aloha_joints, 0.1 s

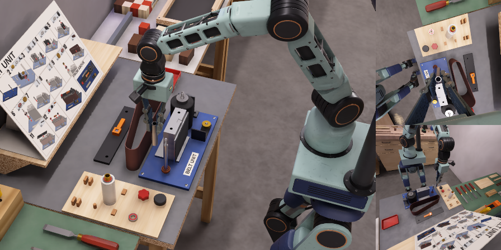R joints -38 28 -29 97 15 60 93, 506 130 222, -1 0 -100, 100 1 -1, 16. Torso joints 404. Base. Camera 96 1234 1400, 19 -68 -71, -95 -30 3
[-0.658, 0.481, -0.513, 1.698, 0.263, 1.044, 1.620, 0.12, 0.404, 0.000, 0.000, 0.000]

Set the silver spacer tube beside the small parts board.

[-0.630, 0.615, -0.475, 1.595, 0.316, 1.011, 1.622, 0.05, 0.404, 0.000, 0.000, 0.000]
